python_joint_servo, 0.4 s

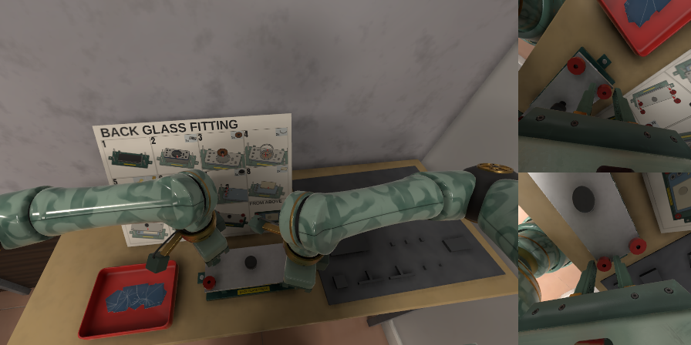R joints 70 33 -90 134 102 -117 -112, 294 -101 66, -1 -1 -100, 94 -34 0, 31. L joints 74 28 -88 120 103 -112 72, 354 75 66, -1 0 -100, 82 57 -1, 31. Torso joints 314. Base. Head -7 49. Camera 153 -10 547, 66 -8 -75, -12 -99 0
right.servo_j([1.219, 0.579, -1.565, 2.330, 1.785, -2.049, -1.952])
right.gripper.move(0.031)
left.servo_j([1.287, 0.497, -1.542, 2.097, 1.806, -1.955, 1.256])
left.gripper.move(0.031)
torso.move(0.314)
base.move(0.000, 0.000, 0.000)
head.move(-0.119, 0.849)

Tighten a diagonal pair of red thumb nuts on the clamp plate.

right.servo_j([1.157, 0.579, -1.504, 2.327, 1.807, -2.117, -2.771])
right.gripper.move(0.000)
left.servo_j([1.356, 0.500, -1.616, 2.097, 1.791, -1.858, 2.061])
left.gripper.move(0.000)
